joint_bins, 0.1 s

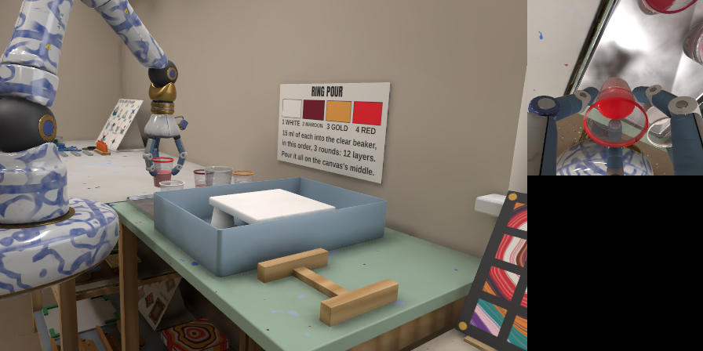R joints -46 14 -21 120 10 46 108, 388 181 97, -1 4 -100, 0 -100 -4, 45, tips 0 -30 147, 27 16 147, -26 15 146. Torso joints 467. Base. Camera 5 -863 290, 56 81 -18, 83 -56 4

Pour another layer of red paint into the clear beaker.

139 127 129 125 143 132 109 55 128 128 128 128 128 128 128 128 128 128 128 128 128
